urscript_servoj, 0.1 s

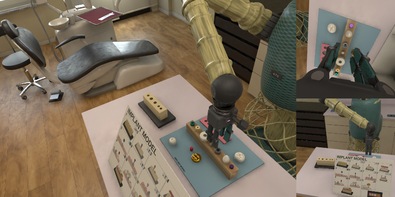R joints 125 7 62 100 -56 -66 -18, 638 172 149, 0 -1 -100, 100 7 0, 40. Torso joints 585. Base. Camera 982 545 794, -20 -72 -66, -92 37 -12
servoj([2.1835, 0.1236, 1.0895, 1.7422, -0.9798, -1.1577, -0.3081])
rq_move(165)
set_torso([0.585])
set_base([0.000, 0.000, 0.0000])

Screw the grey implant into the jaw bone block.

servoj([2.1799, 0.1207, 1.0836, 1.7433, -0.9829, -1.1498, -0.3051])
set_base([0.000, 0.000, 0.0001])
